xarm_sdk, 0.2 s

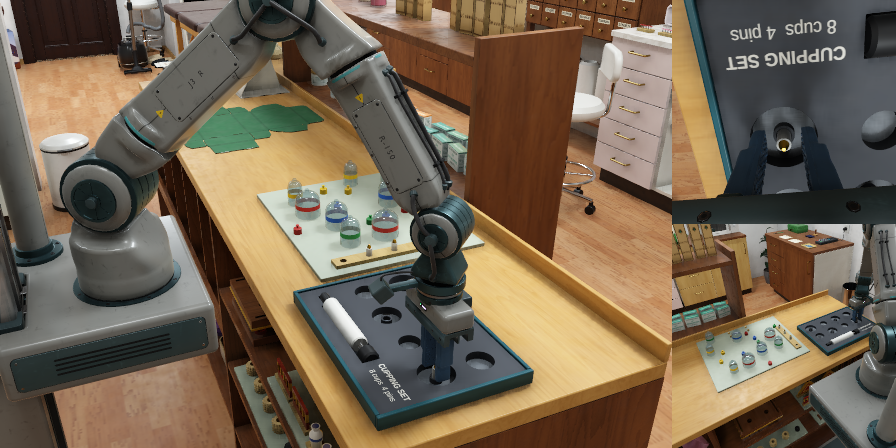R 449 -301 37, 0 -1 -100, 0 100 -1, 28. Base. Camera 34 -975 649, 33 84 -44, 93 -38 -2
arm.set_servo_cartesian([449.2, -301.0, 36.9, -179.6, 0.2, 179.8])
arm.set_gripper_position(215)
base.move(0.0, 0.0, 0.0)

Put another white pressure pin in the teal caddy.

arm.set_servo_cartesian([449.2, -301.1, 53.8, -179.6, 0.1, 179.8])
